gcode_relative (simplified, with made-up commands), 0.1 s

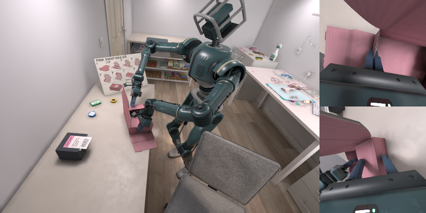R 532 -54 890, 36 60 -72, 2 -77 -63, 54. L 531 150 846, 35 1 -94, 1 -100 0, 3. Base. Camera 682 791 1551, -31 -73 -61, -94 32 10

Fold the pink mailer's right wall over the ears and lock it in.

T1 G91 G1 X0.7 Y1.1 Z-2.8 A-2.5 B-2.0 C-1.1 S50.3
T2 G91 G1 X0.0 Y0.0 Z0.0 A0.0 B0.0 C0.0 S4.5
